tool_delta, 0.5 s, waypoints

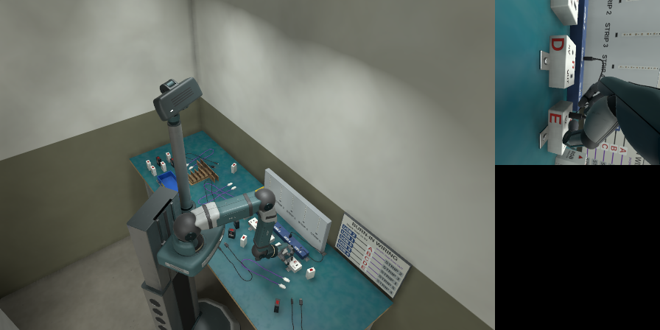R 258 1579 1095, 68 68 -27, 45 -10 89, 18, tips 17 24 106, 17 71 107, 6 43 74. Base. Camera 1617, 1 65 76, 100 -1 0

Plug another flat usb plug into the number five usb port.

R498500469498500498501t500500500i500500500m500500500 B500500500
